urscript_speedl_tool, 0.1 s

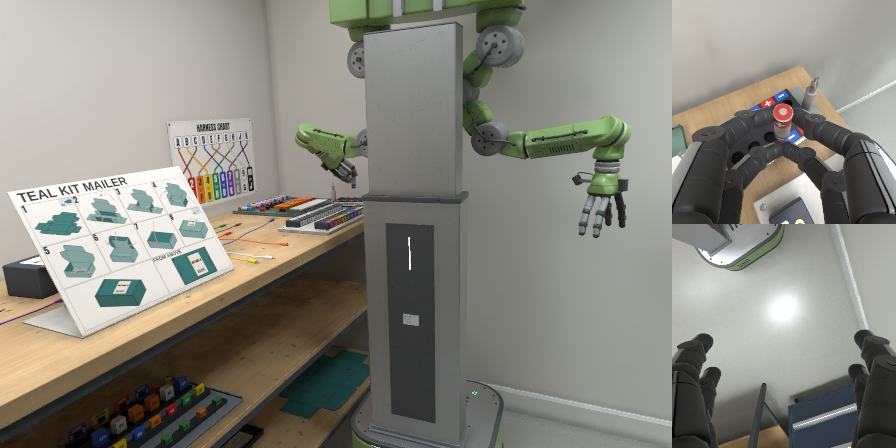R 711 334 1285, 0 100 0, 80 0 60, 126, tips 18 -74 147, 18 74 147, -18 74 147, -18 -74 147. L 44 239 1907, 61 68 40, 55 0 -84, 12, tips 18 13 146, 18 -15 147, -18 -6 146, -18 4 146. Base. Camera 370, -1 22 98, 100 5 0

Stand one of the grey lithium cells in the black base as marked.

speedl(in_tool([0.000, -0.006, -0.002, 0.00, 0.00, 0.00]), a=5) # right
rq_move(0) # right
set_thumb([0.000, 0.000, 0.000]) # right
set_index([0.000, 0.000, 0.000]) # right
set_middle([0.000, 0.000, 0.000]) # right
set_ring([0.000, 0.000, 0.000]) # right
speedl(in_tool([-0.004, 0.000, -0.005, 0.00, 0.00, 0.00]), a=5) # left
rq_move(255) # left
set_thumb([0.000, 0.000, 0.000]) # left
set_index([0.000, 0.000, 0.000]) # left
set_middle([0.000, 0.000, 0.000]) # left
set_ring([0.000, 0.000, 0.000]) # left
set_base([-0.098, 0.019, -0.36])
